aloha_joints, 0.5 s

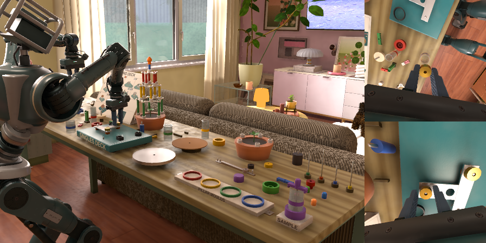R joints 118 -4 -131 81 -49 59 137, 467 30 72, 0 0 -100, -97 -26 0, 34. L joints 148 51 -121 120 -53 89 -26, 341 210 262, 0 0 -100, -100 -9 0, 25. Torso joints 276. Base. Camera -544 -1476 562, 67 69 -26, 72 -70 0
[2.581, 0.885, -2.115, 2.086, -0.919, 1.550, -0.454, 0.22, 2.058, -0.063, -2.286, 1.405, -0.859, 1.033, 2.389, 0.31, 0.276, 0.000, 0.000, 0.000]

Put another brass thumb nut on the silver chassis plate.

[2.581, 0.885, -2.115, 2.086, -0.919, 1.551, -0.454, 0.20, 1.949, 0.019, -2.122, 1.407, -1.064, 1.148, 1.375, 0.31, 0.276, 0.000, 0.000, 0.000]
